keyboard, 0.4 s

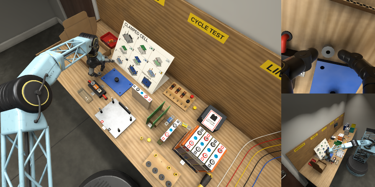R -254 893 617, 0 100 -1, 54 1 84, 36, tips 0 -31 176, 30 124 157, 0 29 178, -30 124 157. Base. Camera 1712, 4 89 45, 100 -4 0

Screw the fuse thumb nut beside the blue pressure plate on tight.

> f11 x1 thumb 0 1 0 middle 0 -1 -1
